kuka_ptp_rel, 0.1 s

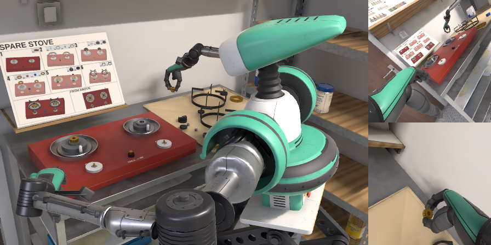R joints 112 72 -103 74 85 -50 15, 627 -513 100, 2 0 -100, 99 -17 2, 22, tips 15 28 124, 24 64 125, 7 66 125, -10 43 56, -22 42 51. L joints 55 99 -54 99 155 -53 -81, 478 382 120, 23 -32 -92, -52 76 -39, 90, tips 15 6 125, 21 -99 126, 4 -99 125, -12 -100 122, -28 -99 104. Torso joints 178. Base. Camera -115 938 729, 38 -81 -44, -89 -44 5

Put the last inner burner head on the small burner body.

R: PTP_REL {A1 0.40, A2 0.64, A3 0.56, A4 4.72, A5 -2.74, A6 -1.40, A7 4.12}
R: GRIP(6.8)
